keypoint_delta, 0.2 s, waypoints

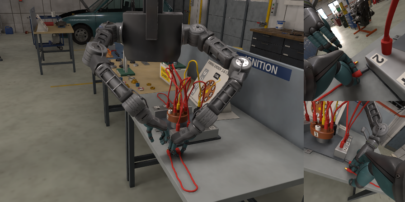R 34 607 994, -2 99 14, 99 0 16, 25, tips 15 27 124, 21 67 125, 4 67 125, -12 67 121. L 134 684 1020, -2 99 14, 99 0 15, 17, tips 15 -28 124, 21 -60 125, 4 -61 124, -13 -56 122. Base. Camera 1500, 1 39 92, 100 -2 0

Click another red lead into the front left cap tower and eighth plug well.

R500500500505500501496500500t500500500i500500500m500500500r500501500 L501502501488499498514499502t502486497i500505498m500504500r500501500 B500500500
